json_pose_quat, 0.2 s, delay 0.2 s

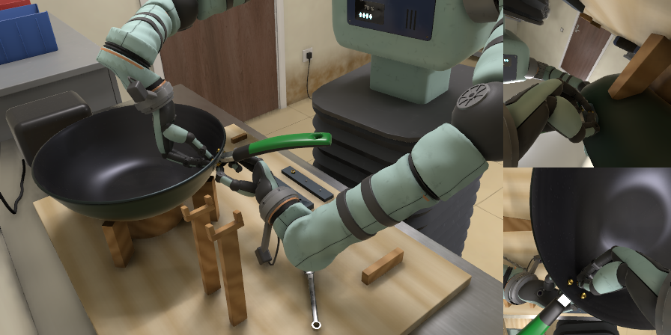R 497 -48 1005, -51 72 -46, 30 -36 -88, 0, tips 11 38 103, 18 43 105, 4 44 105. L 486 -35 998, 53 -78 34, 84 53 -11, 0, tips 15 -29 91, 16 -46 92, 5 -36 62. Base. Camera 831 484 1397, -52 -65 -56, -75 66 -7
{"right": {"position": [0.497, -0.048, 1.005], "rotation": [0.496, -0.811, -0.275, 0.148], "gripper": 0.000, "thumb": [0.011, 0.038, 0.103], "index": [0.018, 0.043, 0.105], "middle": [0.004, 0.044, 0.105]}, "left": {"position": [0.486, -0.035, 0.998], "rotation": [0.699, 0.238, 0.525, -0.424], "gripper": 0.000, "thumb": [0.015, -0.029, 0.091], "index": [0.016, -0.046, 0.092], "middle": [0.005, -0.036, 0.062]}, "base": [0.000, 0.000, 0.000]}

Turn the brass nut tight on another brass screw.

{"right": {"position": [0.496, -0.045, 1.004], "rotation": [0.495, -0.811, -0.275, 0.149], "thumb": [0.013, 0.041, 0.102], "index": [0.017, 0.041, 0.104], "middle": [0.004, 0.043, 0.105]}, "left": {"position": [0.486, -0.036, 0.998], "rotation": [0.816, 0.334, 0.419, -0.217], "thumb": [0.015, -0.035, 0.087], "index": [0.017, -0.041, 0.089], "middle": [0.005, -0.036, 0.059]}}
